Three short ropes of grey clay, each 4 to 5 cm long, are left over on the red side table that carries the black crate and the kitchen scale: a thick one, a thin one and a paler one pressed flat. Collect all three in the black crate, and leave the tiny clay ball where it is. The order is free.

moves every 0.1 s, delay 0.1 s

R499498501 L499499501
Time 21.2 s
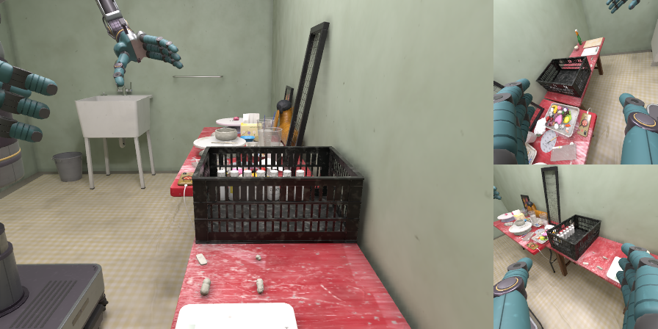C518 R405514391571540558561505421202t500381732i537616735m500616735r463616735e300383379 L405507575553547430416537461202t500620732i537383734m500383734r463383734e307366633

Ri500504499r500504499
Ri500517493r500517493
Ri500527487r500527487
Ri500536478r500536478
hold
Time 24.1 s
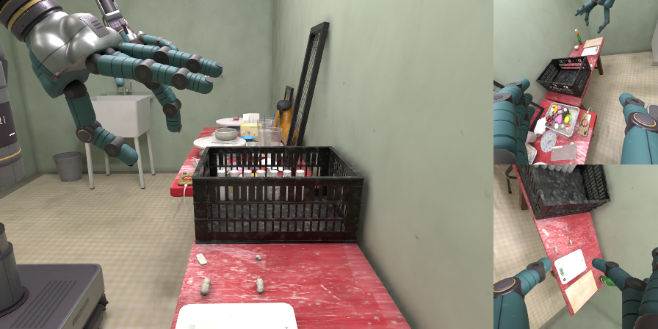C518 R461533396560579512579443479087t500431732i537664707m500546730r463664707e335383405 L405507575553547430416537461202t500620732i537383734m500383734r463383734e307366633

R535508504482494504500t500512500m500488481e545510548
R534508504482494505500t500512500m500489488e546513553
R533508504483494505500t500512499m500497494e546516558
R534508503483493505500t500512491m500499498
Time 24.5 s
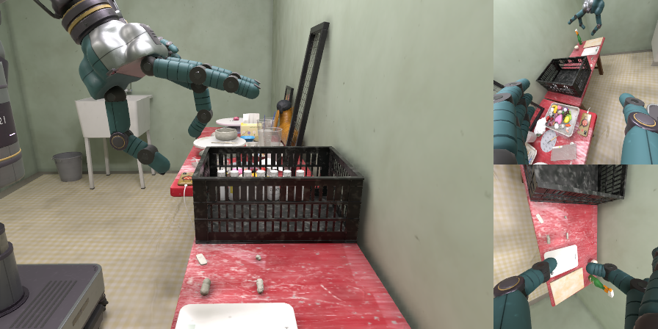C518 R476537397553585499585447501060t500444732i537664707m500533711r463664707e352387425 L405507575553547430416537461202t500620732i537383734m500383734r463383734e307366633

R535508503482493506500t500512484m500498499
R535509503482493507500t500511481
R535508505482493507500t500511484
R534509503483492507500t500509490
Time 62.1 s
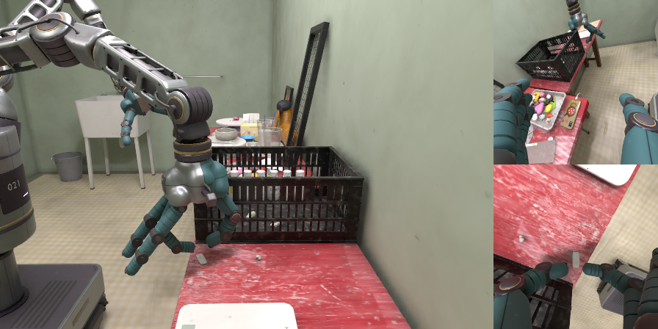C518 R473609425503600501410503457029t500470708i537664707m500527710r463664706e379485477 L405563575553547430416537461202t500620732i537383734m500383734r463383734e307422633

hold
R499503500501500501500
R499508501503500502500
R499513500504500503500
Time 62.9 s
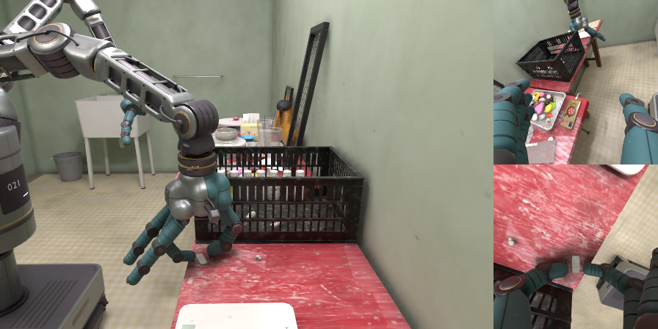C518 R473616425498600507409501458029t500470708i537664707m500527710r463664706e381494470 L405563575553547430416537461202t500620732i537383734m500383734r463383734e307422633

R499506500
R499502500500500500500
hold
Rt500500501m500501502
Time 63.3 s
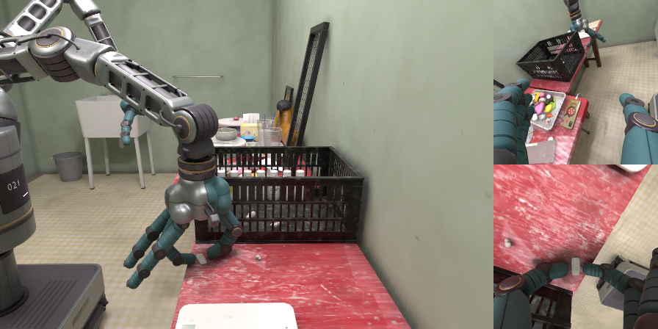C518 R473618426498600507409501458028t500470707i537664707m500527709r463664706e381495470 L405563575553547430416537461202t500620732i537383734m500383734r463383734e307422633

hold
Rt500502501m500499502
Rt500504501m500496502
Rm500496501
Rt500504500m500496501
Rm500496501
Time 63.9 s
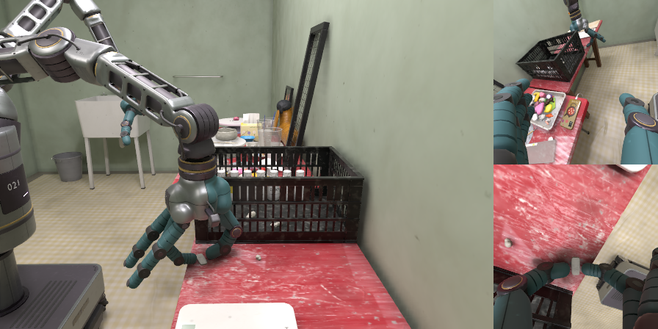C518 R473617426498600507409501458021t500474707i537664707m500523710r463664706e381495470 L405563575553547430416537461202t500620732i537383734m500383734r463383734e307422633

Rt500503500m500496501
Rt500503501m500496501
R499502499t500503501m500496501
Rt500503501m500496501
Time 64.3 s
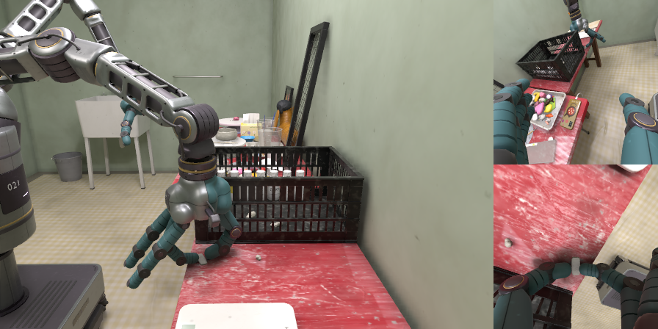C518 R473618426498600507409501458013t500477707i537664707m500518710r463664706e381495470 L405563575553547430416537461202t500620732i537383734m500383734r463383734e307422633

Rt500503501m500496501
Rt500503501m500496501
Rt500504501m500496501
Rt500504500m500495500
Rt500504500m500495500
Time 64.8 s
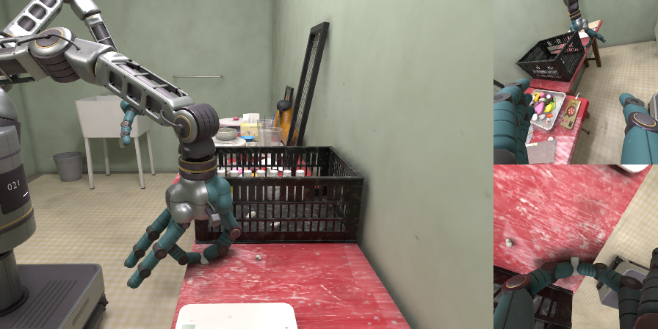C518 R473617426499600507409502458004t500482708i537664707m500513711r463664706e381495470 L405563575553547430416537461202t500620732i537383734m500383734r463383734e307422633

Rt500501499i500499501m500498499r500499501
Ri500496504m500498499r500493506
Rt500501499i500494505r500491508
Ri500494505r500490508
Ri500495504m500498500r500492506
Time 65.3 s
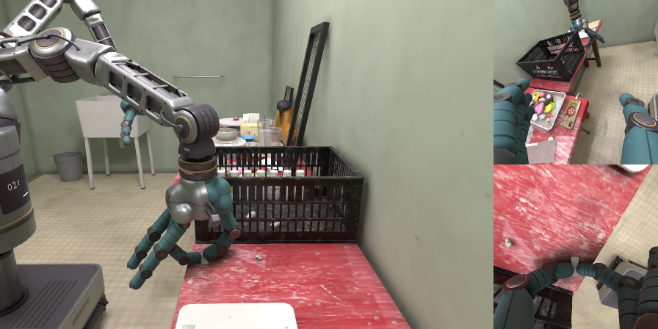C518 R473618426498600507409501458003t500482707i537658712m500513710r463656714e381495470 L405563575553547430416537461202t500620732i537383734m500383734r463383734e307422633

Ri500494505r500494504
hold
hold
R498499499
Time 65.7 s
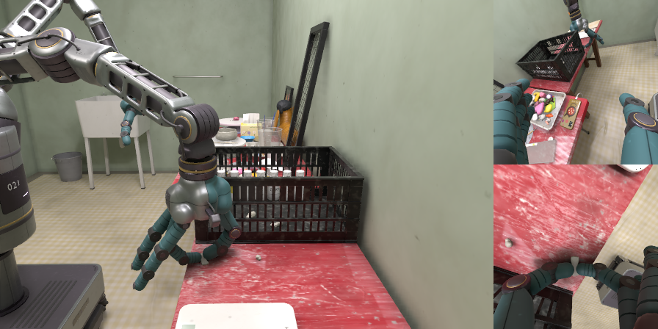C518 R473618426498600507409501458003t500482707i537653716m500513710r463650718e381495470 L405563575553547430416537461202t500620732i537383734m500383734r463383734e307422633

R498495499i500501499r500501500
R498489499t500501500i500502498m500499500r500502499
R499482499r500503498
R499477500r500503497
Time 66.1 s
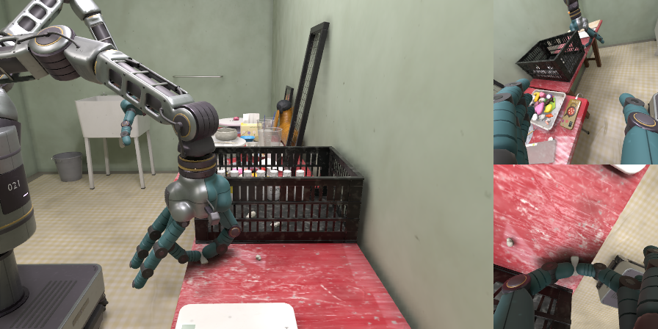C518 R473614425499600507409502458003t500482708i537654715m500513710r463652717e381492470 L405563575553547430416537461202t500620732i537383734m500383734r463383734e307422633

R499477500i500501499r500503497
R499484500i500502499r500503498
Ri500502498r500503498
hold
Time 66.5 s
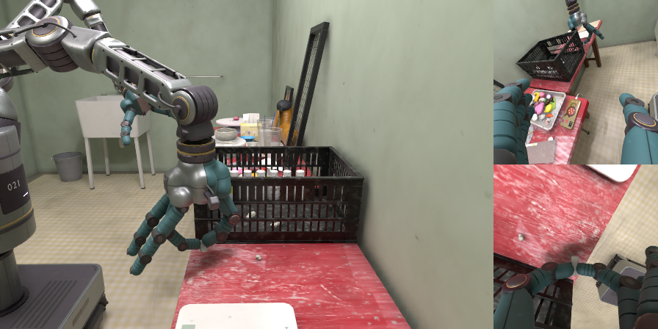C518 R473608426499600507409502458003t500481708i537658713m500513710r463656713e380489471 L405563575553547430416537461202t500620732i537383734m500383734r463383734e307422633

Ri500503497r500501499
hold
Rr500501499
R499493498500499499500
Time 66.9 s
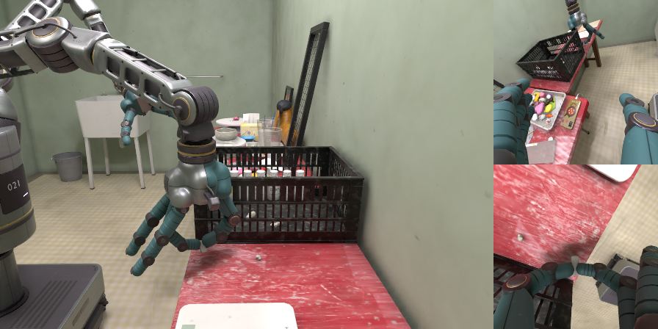C518 R473608426498600507409501458003t500481708i537655715m500513710r463657712e380489470 L405563575553547430416537461202t500620732i537383734m500383734r463383734e307422633

R500483496500496499500
R502470492501492498500
R505461489502489497500
R507456487502485496500e497489483
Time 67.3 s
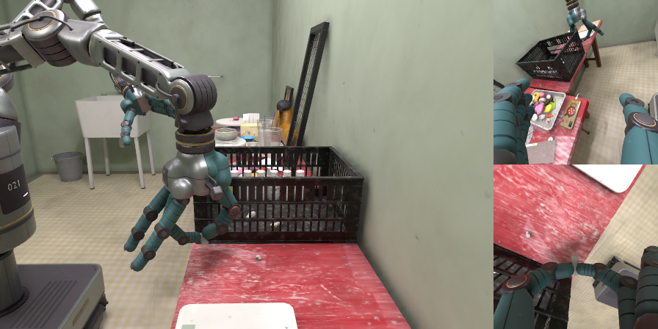C518 R475598423501600508414505448003t500482708i537655714m500513710r463657712e379483468 L405563575553547430416537461202t500620732i537383734m500383734r463383734e307422633

R509453487501481495500r500501500
R511455491500479495500
R511459496500479495500
R511466501499479495500r500501499
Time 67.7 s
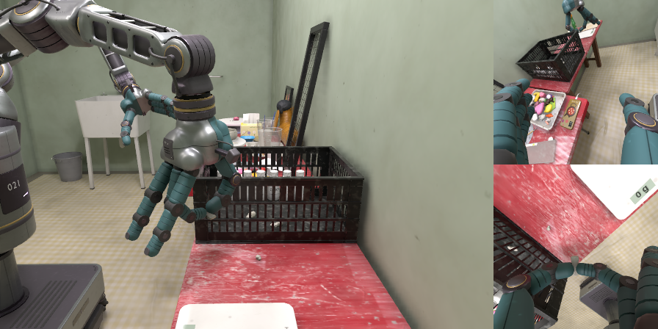C518 R479580419505599509434510426003t500482708i537655714m500513710r463659712e377475463 L405563575553547430416537461202t500620732i537383734m500383734r463383734e307422633

R511470505498478495500r500502498
R511473509497478495500
R511477511496479495500
R511480514496479495500
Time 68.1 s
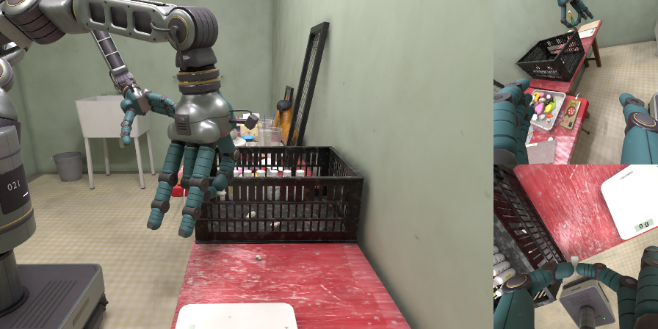C518 R485569422510599507463511408003t500482708i537655714m500513710r463657713e375470463 L405563575553547430416537461202t500620732i537383734m500383734r463383734e307422633

R510483515495479496500
R510485516495480496500e501501511
R510487518495480496500
R510490519494480497500
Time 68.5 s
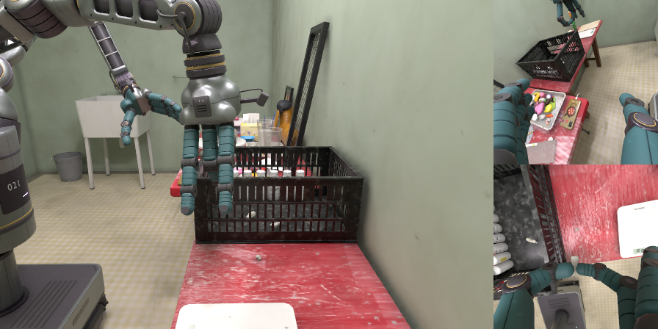C518 R490563429514599504494505400003t500482708i537655714m500513710r463657713e374468468 L405563575553547430416537461202t500620732i537383734m500383734r463383734e307422633

R510491521494479497500
R510492521494479497500
R509493520493479497500
R509495522493480497500
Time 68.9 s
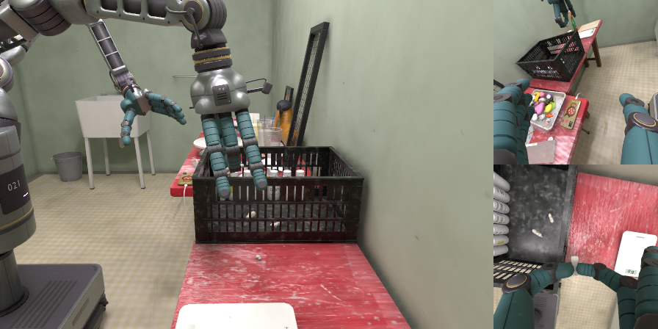C518 R494560438518598500525495403003t500482708i537655714m500513710r463657713e373466474 L405563575553547430416537461202t500620732i537383734m500383734r463383734e307422633

R509497523493480498500
R509498522493479499500
R509499521492479499500
R509499522492480498500
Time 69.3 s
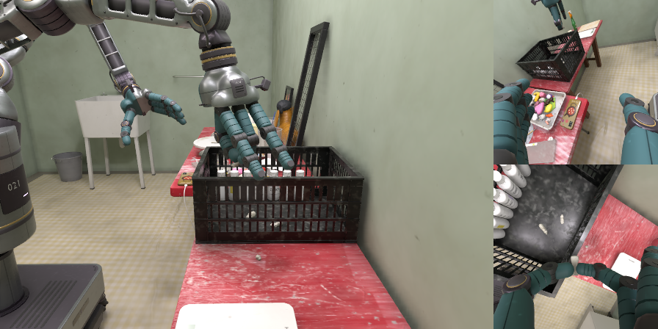C518 R499560447521598495554484417003t500482708i537655714m500513710r463657713e373466480 L405563575553547430416537461202t500620732i537383734m500383734r463383734e307422633

R508500523492480499500e502509516
R508502522492480499500e504512516
R508505522492480500500
R507508521492480500500
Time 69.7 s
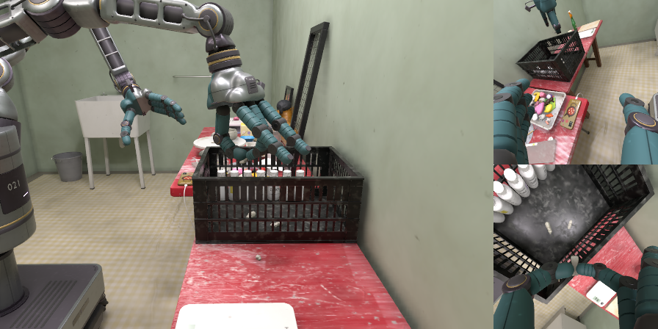C518 R503562457524597490576475440003t500482708i537655714m500513710r463657713e372468487 L405563575553547430416537461202t500620732i537383734m500383734r463383734e307422633

R507509520492480500500
R507511519492480501500
R506514518492480502500
R506518515492480502500
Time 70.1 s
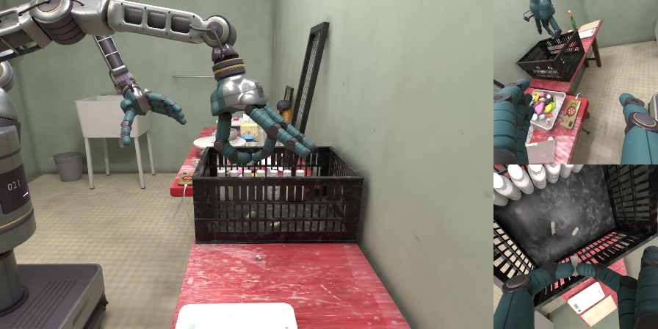C518 R506567465526596486591471469003t500482708i537655714m500513710r463657713e373472491 L405563575553547430416537461202t500620732i537383734m500383734r463383734e307422633

R504525513492480503500
R502532507493480504500
R499542500494481505500
R497547493496484505500
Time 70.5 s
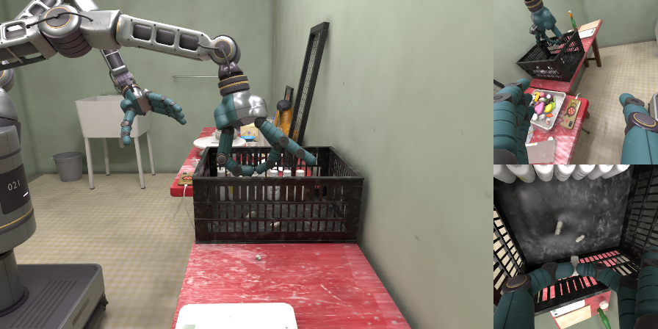C518 R508581469524595482597476501003t500482708i537655714m500513710r463657713e376482492 L405563575553547430416537461202t500620732i537383734m500383734r463383734e307422633

R495547487497487505500
R494542486499490505500
R493538486499493504500
R494533488500494502500
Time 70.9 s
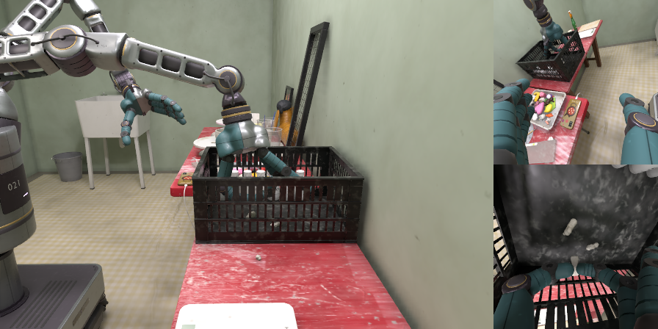C518 R506600464519597482597484517003t500482708i537655714m500513710r463657713e380495486 L405563575553547430416537461202t500620732i537383734m500383734r463383734e306422633

R494530491500495501500e504523494
R496525492500497501500e502525495
R496523496500498501500e503524495 Le505502501
R499517498
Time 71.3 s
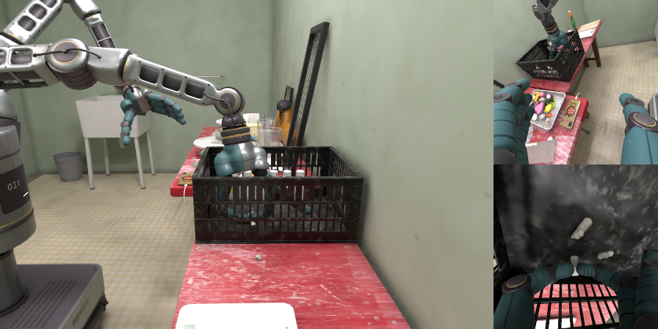C518 R505612461518597483596486523003t500482708i537655714m500513710r463657713e381502485 L405562575553547430416538461202t500620732i537383734m500383734r463383734e307422633

R497515498
R498507498500500499500t500499500i500504496m500501500r500505495
R498502500t500494501m500507500r500506494
Rt500488501i500509492m500513500
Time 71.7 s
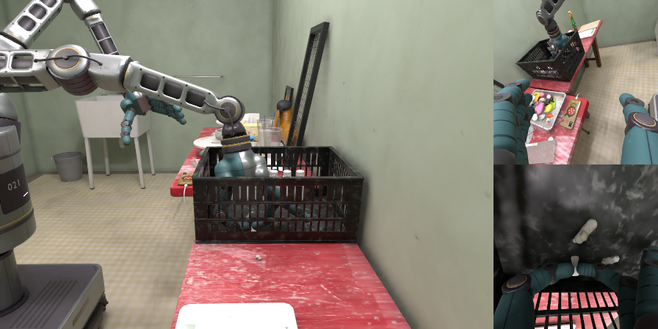C518 R505616461518597483596486524005t500482706i537653716m500515710r463656714e381505484 L405563575553547430416537461202t500620732i537383734m500383734r463383734e307422633

Rt500487502m500514500r500511491
Rt500487502
R497501498t500488504r500506494
Rt500489504i500506494r500501498
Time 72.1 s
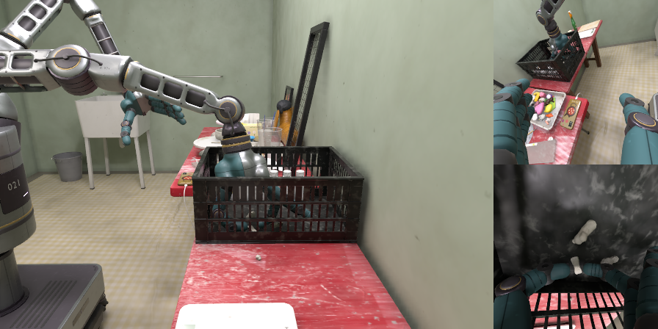C518 R505616461518597483596486524029t500471705i537659711m500529710r463664707e381505484 L405563575553547430416537461202t500620732i537383734m500383734r463383734e307422633

Ri500506494r500501499
Rt500492504r500504496
Rt500493505i500504496r500504496
Rr500506495
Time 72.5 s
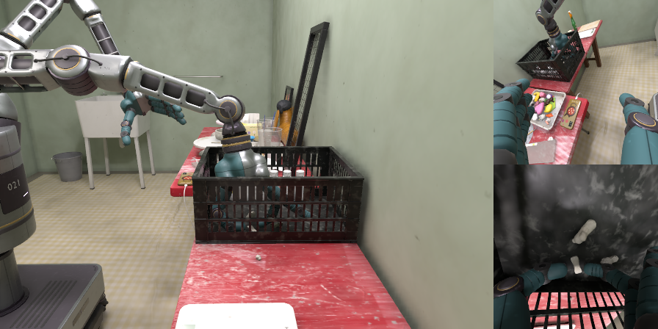C518 R505615461518597483596487524033t500467706i537659711m500529710r463659711e381505484 L405563575553547430416537461202t500620732i537383734m500383734r463383734e307422633

Ri500504496r500504496
Rt500495504i500504496r500506494
R497499498t500496504i500504496
R497490498t500496505i500504496r500504496
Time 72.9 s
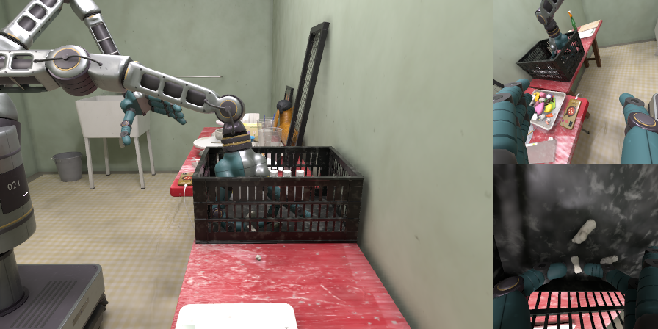C518 R505615461517597483596487524034t500466708i537656714m500529710r463659711e381505484 L405563575553547430416537461202t500620732i537383734m500383734r463383734e307422633

R499477500i500508493r500504496
R501463502t500501500r500504496
R502452503t500504497r500504496
R503446504t500505496i500506494r500504496
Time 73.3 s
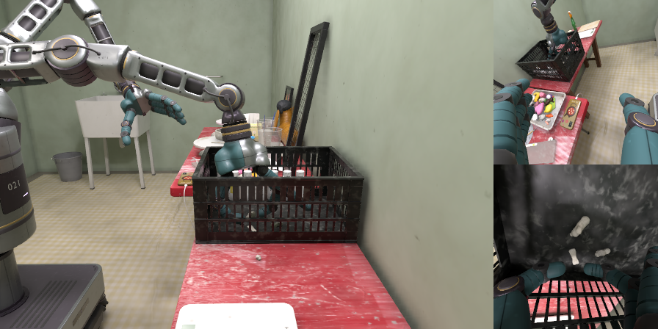C518 R506602462519597483596486524036t500465710i537661710m500529710r463656713e380496485 L405563575553547430416537461202t500620732i537383734m500383734r463383734e307422633

R503443505500500500500t500498498m500506500r500504496
R500441505t500495499i500505496m500507500r500504496
R495441503i500506494r500504496
R489441502i500504496r500506495
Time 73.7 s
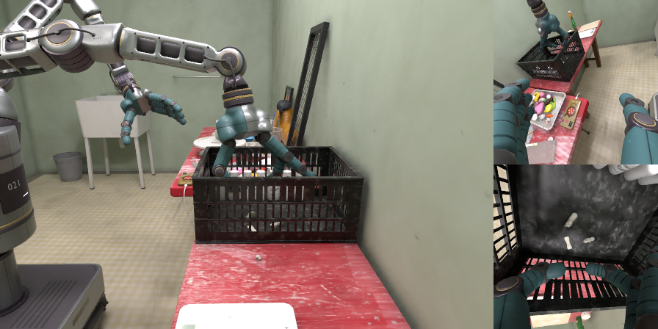C518 R507579464519597483596485524044t500463708i537663707m500535711r463653716e378486484 L405563575553547430416537461202t500620732i537383734m500383734r463383734e307422633

R483443499i500501499e491467509
R478445497e487462511
R476450495r500506494e487464508
R476455494r500506494
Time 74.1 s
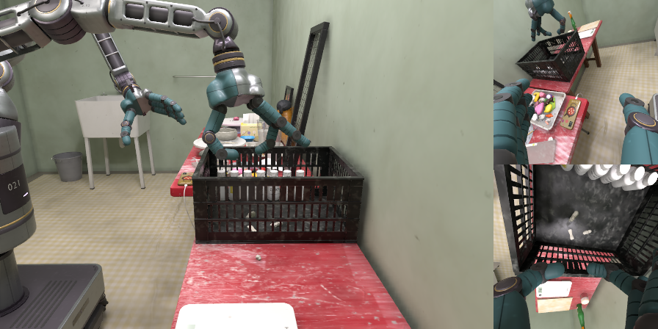C518 R499556464520597484596484524046t500461708i537665706m500536711r463656714e371465490 L405563575553547429416537461202t500620732i537383734m500383734r463383734e307422633

R479463493499501502500
R483472495r500512489
R489483496r500512489
R494492498
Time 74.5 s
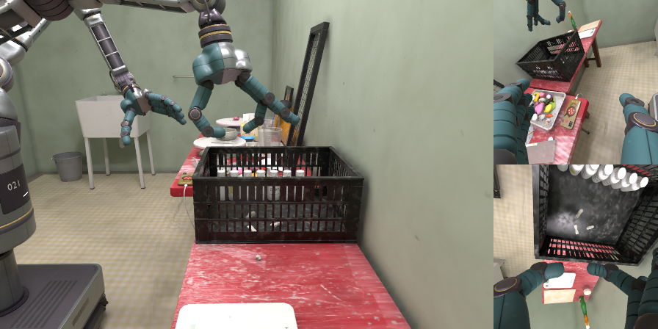C518 R492545462519597483596485524046t500461708i537665706m500536711r463660711e365454492 L405563575553547429416537461202t500620732i537383734m500383734r463383734e307422633

R498497498r500506494
Rr500506495
hold
hold
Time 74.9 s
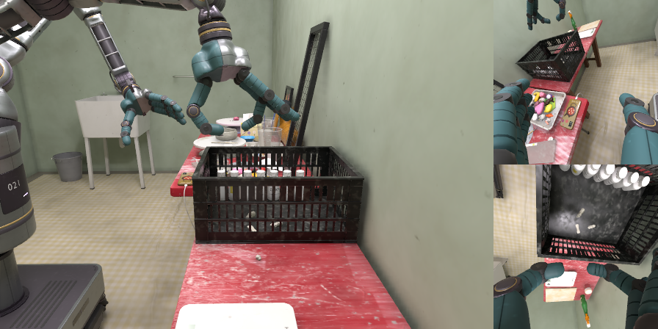C518 R492544461518597483596486523047t500461708i537665706m500536711r463662709e366455492 L405563575553547430416537461202t500620732i537383734m500383734r463383734e307422633

Rr500503497
hold
hold
hold
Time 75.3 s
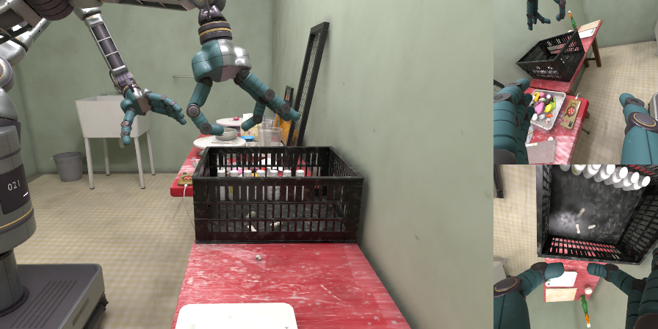C518 R492544461518597482596487523047t500461708i537665706m500536711r463662709e366455492 L405563575553547430416537461202t500620732i537383734m500383734r463383734e307422633

hold
hold
hold
hold
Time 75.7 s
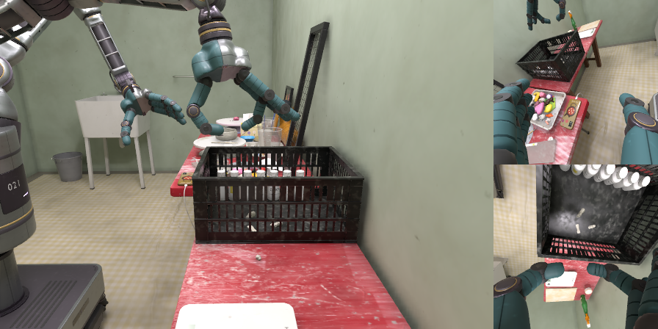C518 R492544461518597482596486523047t500461708i537665706m500536711r463661709e366455492 L405563575553547430416537461202t500620732i537383734m500383734r463383734e307422633

done
